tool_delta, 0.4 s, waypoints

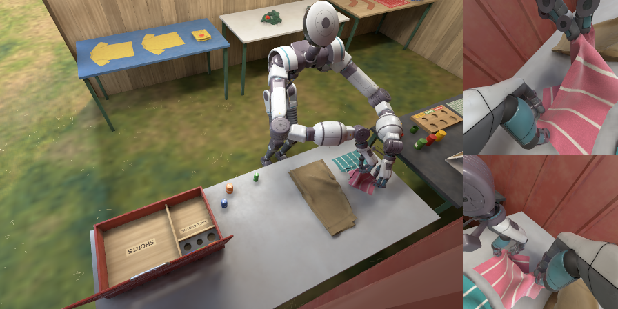R 806 1211 852, 0 100 0, 55 0 -83, 0, tips 20 49 153, 30 60 154, 4 61 154. L 951 1348 845, -1 100 1, 16 0 99, 36, tips 21 -29 153, 30 -85 155, 6 -85 154. Base. Camera 1369, 0 78 62, 100 0 0

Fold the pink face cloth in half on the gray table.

R500501501500500502501t506535484i499478489m502490494 L500500499500499499488t500496500i500508500m500508500 B500500500
